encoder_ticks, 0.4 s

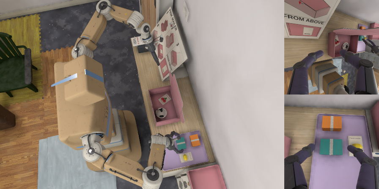R joints 98 41 -119 116 -50 -44 -114, 510 -266 67, 63 -1 -78, -1 -100 0, 79, tips 0 -49 146, 0 47 147. L joints 113 55 -99 105 -60 20 -114, 478 232 228, 23 -51 -83, 7 -84 54, 39, tips 0 28 146, 0 -28 147. Torso joints 483. Base. Camera 298 -492 1506, 3 38 -92, 98 -20 -5
3160,2512,698,3365,1476,1545,750,79,0,-49,146,0,47,147,3331,2677,926,3238,1366,2280,755,39,0,28,146,0,-28,147,483,0,0,2048

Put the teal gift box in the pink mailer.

3103,2505,680,3305,1577,1529,662,82,0,-50,146,0,49,147,3331,2677,926,3238,1366,2280,755,39,0,28,146,0,-28,146,483,0,0,2048
